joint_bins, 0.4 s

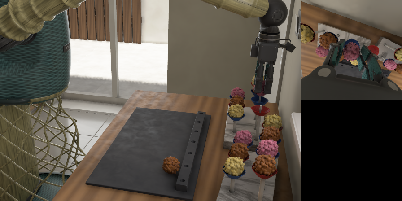R joints 120 15 30 59 -35 -70 19, 972 -216 195, 0 1 -100, -3 -100 -1, 48. Torso joints 603. Base. Camera 841 -1386 627, -18 90 -40, 98 20 0

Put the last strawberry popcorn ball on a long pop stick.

124 128 126 130 128 134 128 105 128 128 128 128
